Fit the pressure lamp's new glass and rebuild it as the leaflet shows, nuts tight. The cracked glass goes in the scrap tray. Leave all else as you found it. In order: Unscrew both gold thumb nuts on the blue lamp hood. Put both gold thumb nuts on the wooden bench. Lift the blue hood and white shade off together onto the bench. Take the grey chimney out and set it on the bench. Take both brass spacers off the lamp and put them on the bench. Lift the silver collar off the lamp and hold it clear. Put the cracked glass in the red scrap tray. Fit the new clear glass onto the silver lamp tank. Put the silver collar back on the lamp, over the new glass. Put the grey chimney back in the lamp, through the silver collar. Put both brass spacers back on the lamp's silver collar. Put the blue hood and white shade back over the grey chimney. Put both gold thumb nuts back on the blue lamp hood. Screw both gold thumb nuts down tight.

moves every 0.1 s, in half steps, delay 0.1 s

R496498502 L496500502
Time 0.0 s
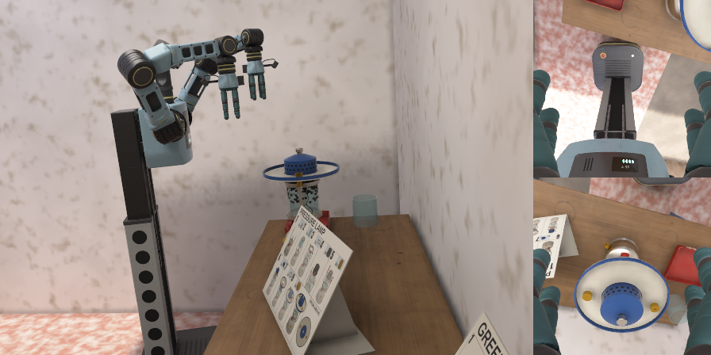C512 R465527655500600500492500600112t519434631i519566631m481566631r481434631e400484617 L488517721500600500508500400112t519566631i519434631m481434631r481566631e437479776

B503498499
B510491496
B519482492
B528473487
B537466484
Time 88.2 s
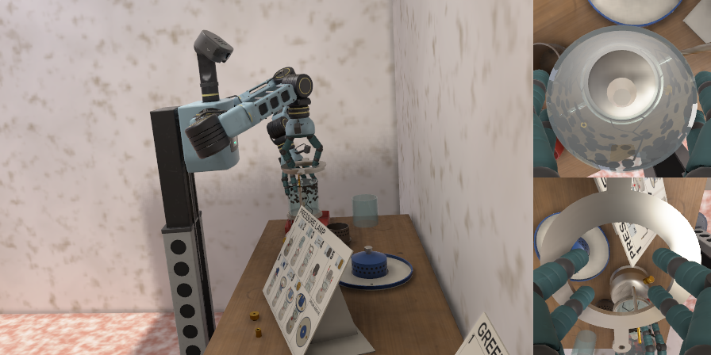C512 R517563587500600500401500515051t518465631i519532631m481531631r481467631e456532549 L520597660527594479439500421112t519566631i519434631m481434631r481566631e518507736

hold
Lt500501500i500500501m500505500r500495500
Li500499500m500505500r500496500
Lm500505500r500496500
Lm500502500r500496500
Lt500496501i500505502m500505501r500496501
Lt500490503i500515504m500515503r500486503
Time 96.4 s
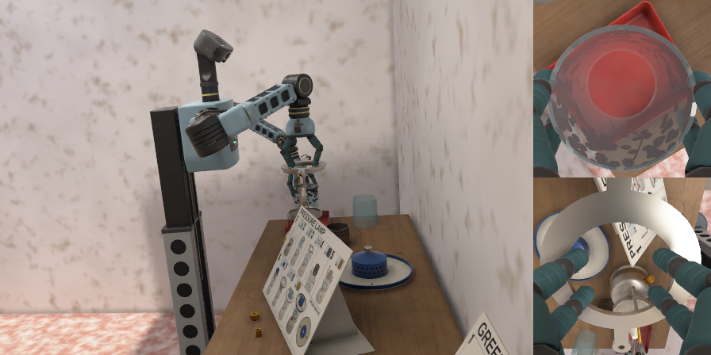C512 R518563587499600500401499515051t519465631i519532631m481531631r481467631e456532549 L528622747525593474431499428105t519561632i519440632m481444632r481557632e459538804

L498510499i501521504m501527502r501473502
L498532499i501521504m501527502r501473502
L498550500i501521504m501527502r501473502
L498556500i501521504m501527502r501473502
L496556501i501521504m501528502r501473502
L496554501i501521504m501528502r501473502
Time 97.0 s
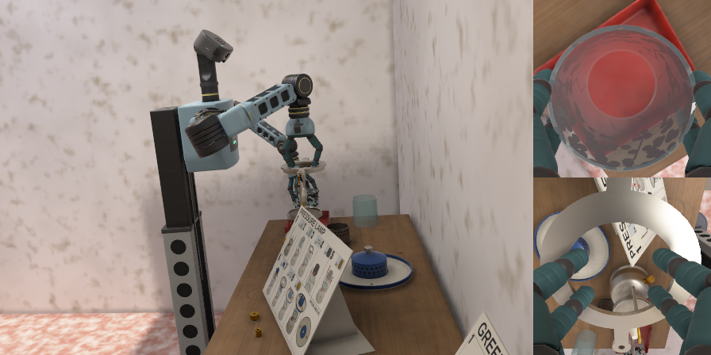C512 R518563587500600500401499515051t519465631i519532631m481531631r481467631e456532549 L528630747525593474431499428105t519561632i519440632m481444632r481557632e465539803

L496546499i501521504m501528502r501473502
L496532499i501521504m501528502r501473502e519510493
L498518500i501520504m501527502r501473502e511510495
L498506500t499488503i501519504m501526502r501474502
Lt499494502i501509502m501512502r501488502
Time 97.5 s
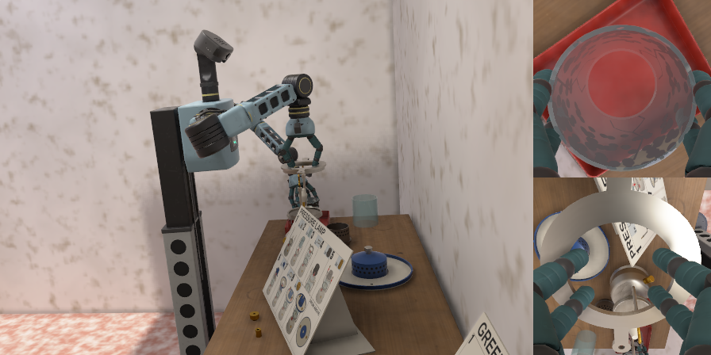C512 R517563587500600500401499515051t519465631i519532631m481531631r481467631e456532549 L528638747525593474431499428105t519561632i519439632m481444632r481557632e469540802

Lt500501500i500499500m500499500r500501500
Lt500502500i500498500m500498500r500502500
Lm500497500r500503500
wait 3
Lt500499501i500502501
hold
hold
Lt500498500
Li500503501
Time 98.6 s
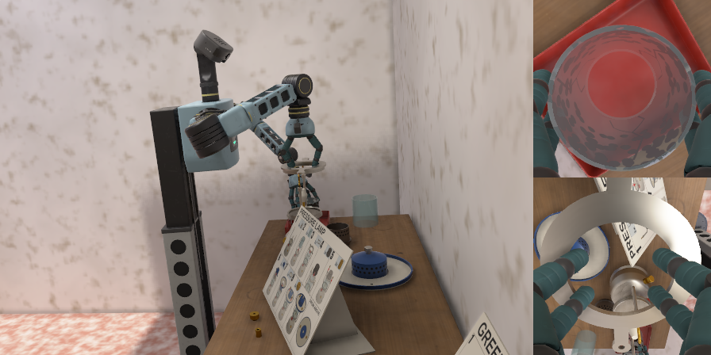C512 R517563587500600500401499515051t519465631i519532631m481531631r481467631e456532549 L528638747525593474431499428111t519563632i519436632m481440632r481561632e469540803

Lt499498500
hold
L498494500t499498501
L498472500t500498501
L498446500
L500426500i500502501
L506420499500496500500t500502499i500498499m500496500r500503500
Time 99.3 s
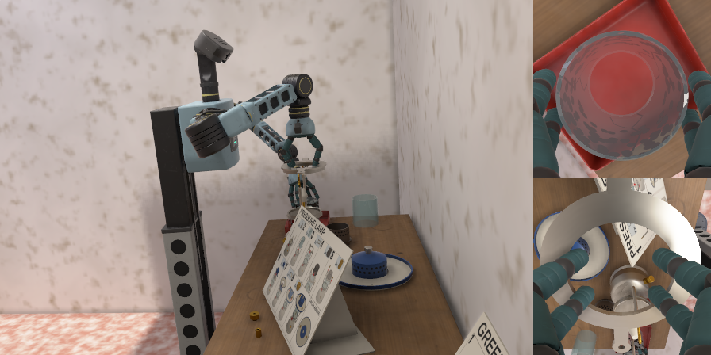C512 R518563587499600500401499515051t519465631i519532631m481531631r481467631e456532549 L528631747525593475431499428107t518562633i519439633m481440632r481561632e465539803

L534420496500486500500t500503499i500497499m500495500r500504500
L568424492500472500500t500503499i500496499
L602434487500460500500t500502499i500497499
L622448484502454500500t500502499
Rt507465494 L635466481502450500500r500501499
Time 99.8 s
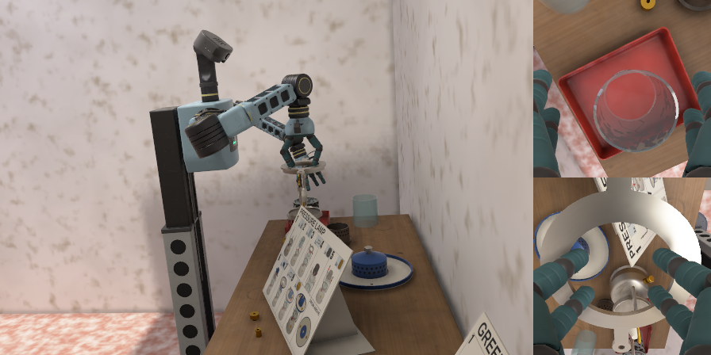C512 R518563587500600500401500515051t519465631i519532631m481531631r481467631e456532549 L542617745529594480446499416112t518565631i519435632m481435631r481565632e471538802

L639480480502448500500
L644492481502448500500e627500440
L646498481502448500500m500499500e624498428
Rt506465494 L646506483502448500500
L642516482501448498500
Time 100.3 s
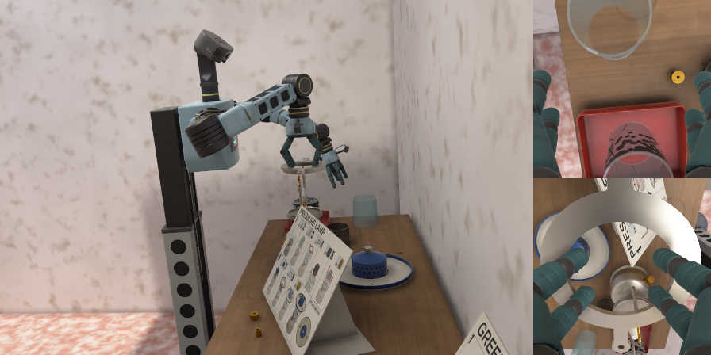C512 R517563587500600500401500515051t519465631i519532631m481531631r481467631e455532549 L572615742532594493480499402112t518566631i519434631m481434631r481566631e497538790

L618532485501456498500
L590544488501466498500
L550536494
L522520499501490496500
hold
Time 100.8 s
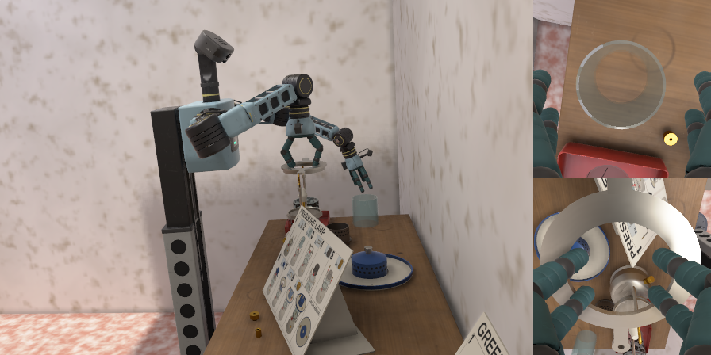C512 R518563587500600500401499515051t519465631i519532631m481531631r481467631e455532549 L590622740533594501503500400112t518566631i519434631m481433631r481566631e510542776

L499502502
Rt505465494
hold
hold
hold
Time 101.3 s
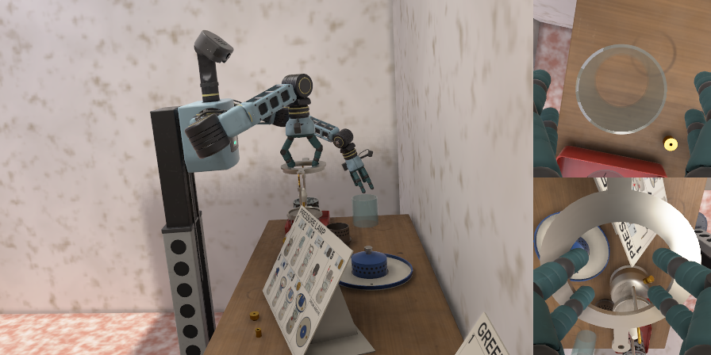C512 R518563587499600500401499515051t519465631i519532631m481531631r481467631e455532549 L590622740534594501503500400112t518566631i519434631m481433631r481566631e510542776

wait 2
L498500500
L498502500
L496518501
L496538501
L494556501
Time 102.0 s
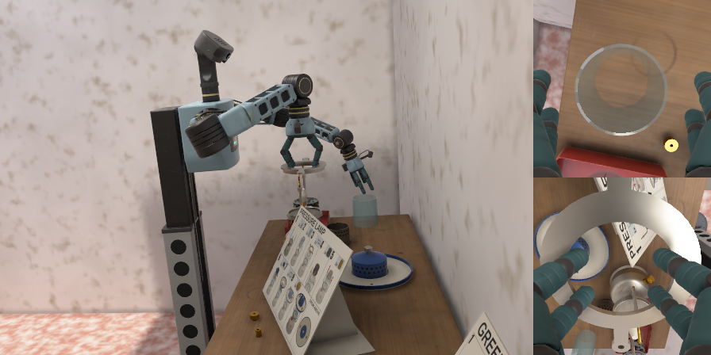C512 R517563587500600500401500515051t519465631i519532631m481531631r481467631e455532549 L590625740534594501503500400112t518566631i519434631m481433631r481566631e510543775

L495562503
L495562503
L496558501
Rt504465494 L498546500
L498532500
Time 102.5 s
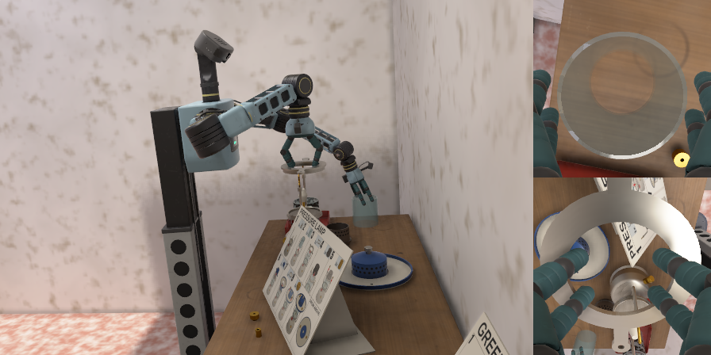C512 R517563587500600500401500515051t519465631i519532631m481531631r481467631e455532549 L590638740534594501503500400112t518566631i519434631m481433631r481566631e511549772

L498516500
hold
L496502501
Lt500495501i500504500m500505500r500494501
Lt500495501i500505500
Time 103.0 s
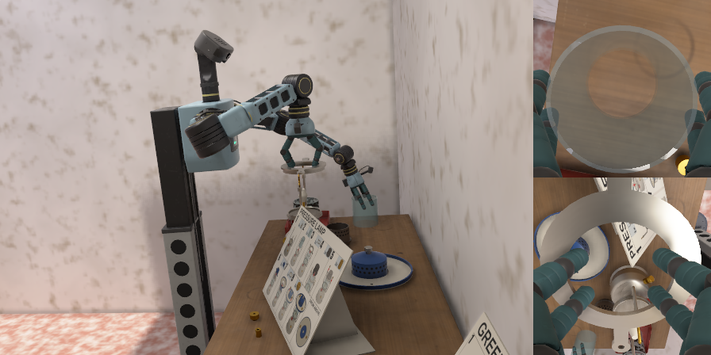C512 R517563587500600500401500515051t519465631i519532631m481531631r481467631e455532549 L590639740534594501503500400112t518564631i519435631m481436632r481563631e512551771

Lt500498500i500499500r500495500
Lt500502500i500498500m500504500r500496500
Lm500504500r500496500
Lm500499500r500496500
Lt500496501i500506502m500504501r500496501
Lt500489503i500516505m500514503r500486503
Lt500483503i500526505m500525503r500476503
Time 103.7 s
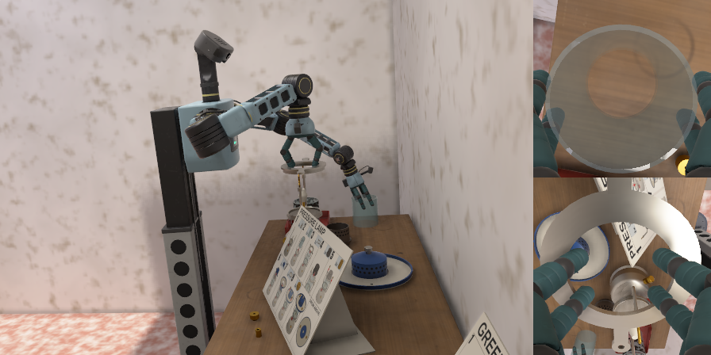C512 R517563587500600500401499515051t519465631i519532631m481531631r481467631e455532549 L590639740534594501503500400110t518563632i519436632m481441632r481558631e512551771

Lt500483503i500527505m500526503r500473502
L498498500t500485503r500473502
Rt503465494 L498478500
L500454500
L500432502r500474502
L498424500
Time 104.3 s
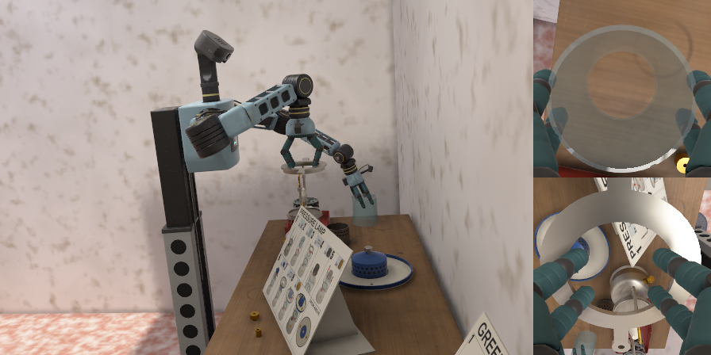C512 R518563587499600500401499515051t519465631i519532631m481531631r481467631e455532549 L590636740534594501503500400105t519560632i519438632m481442632r481557632e511548773

L496440501
hold
hold
hold
hold
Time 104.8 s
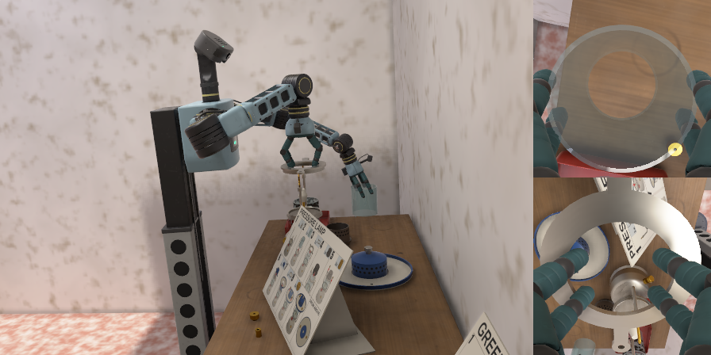C512 R517563587500600500401499515051t519465631i519532631m481531631r481467631e455532549 L590627740534594501503500400105t519560632i519438632m481443632r481557632e510545775

hold
hold
hold
L496496501
hold
hold
hold
Lt499486503i501523504
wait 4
L478460479500508500500e498476509
L458424457500514500500
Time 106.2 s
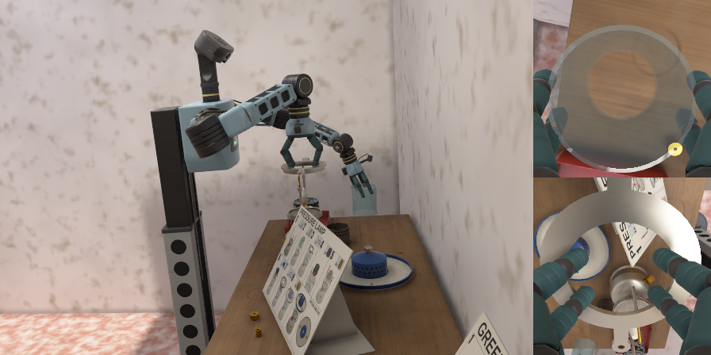C512 R518563587500600500401499515051t519465631i519532631m481531631r481467631e455532549 L590627740534594501503500400105t519560632i519439632m481443632r481557632e510544776

Rt502465494 L443394438500518500500
L436388433500520500500
L436386431500520500500
L438386431498520500500
L438386431498520500500
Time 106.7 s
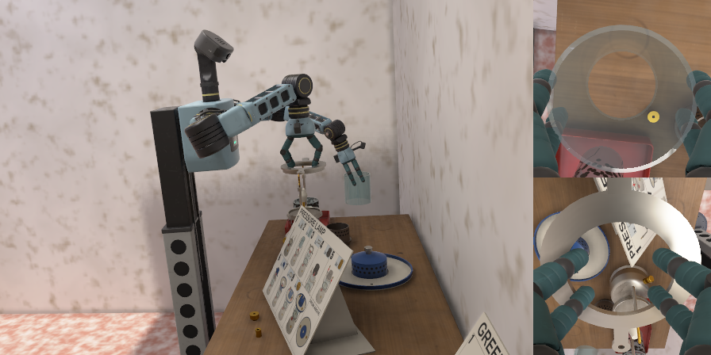C512 R517563587499600500401499515051t519465631i519532631m481531631r481467631e455532549 L579606727535594497490501400105t519560632i519439632m481443632r481557632e506535781

L438386431498520500500
L436384431500520500500e499452496
L436384431500520502500
L438384431500520502500
L438386431500520502500
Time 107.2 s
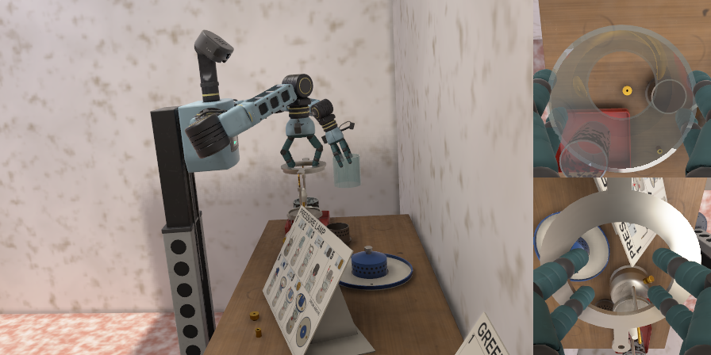C512 R517563587499600500401499515051t519465631i519532631m481531631r481467631e455532549 L566583713534594492477500403105t519560632i519439632m481443632r481557632e505525781

L438386431500520500500
L436386431498520500500
L434390432498520500500i501522504m501525503r501474502
L431396428498520500500
L428412423500520500500e516450455
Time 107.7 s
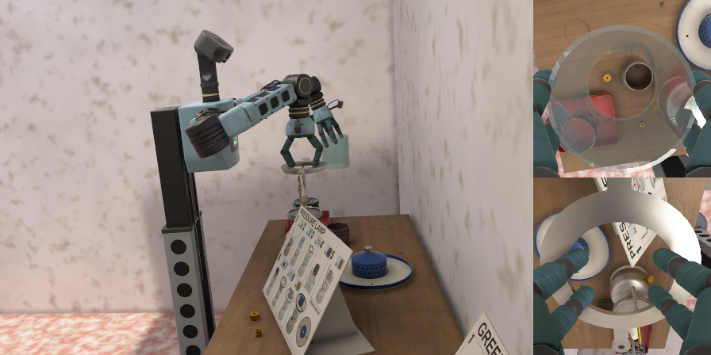C512 R518563587499600500401499515051t519465631i519532631m481531631r481467631e455532549 L554561699533593487463500407105t519560632i519439632m481443632r481557632e507516776

L422430416500520500500e518452448
L416452409500522500500e521458441
L410470403500522500500e523462433
L405484398498520500500
L402492396498520500500
